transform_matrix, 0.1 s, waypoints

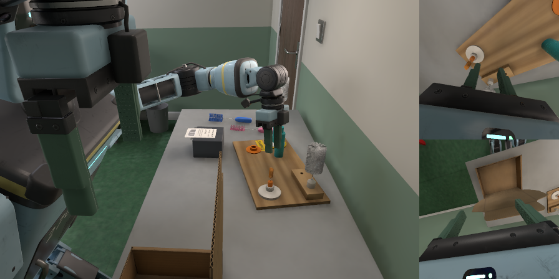R 353 -249 433, 0 0 -100, 0 100 0, 110. L 585 316 134, 7 -18 -98, 61 78 -10, 39. Base. Camera 470 -476 576, -9 88 -47, 100 9 -2
right matrix: -1.000 0.000 0.002 0.353 0.000 1.000 0.001 -0.249 -0.002 0.001 -1.000 0.433; gripper: 0.110
left matrix: -0.786 0.614 0.071 0.585 0.595 0.783 -0.184 0.316 -0.169 -0.102 -0.980 0.134; gripper: 0.039
base: 0.000 0.000 0.000

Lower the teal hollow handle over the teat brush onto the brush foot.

right matrix: -1.000 0.000 0.000 0.352 0.000 1.000 0.000 -0.249 0.000 0.000 -1.000 0.433
left matrix: -0.962 0.267 0.057 0.597 0.258 0.957 -0.136 0.360 -0.090 -0.116 -0.989 0.145; gripper: 0.042
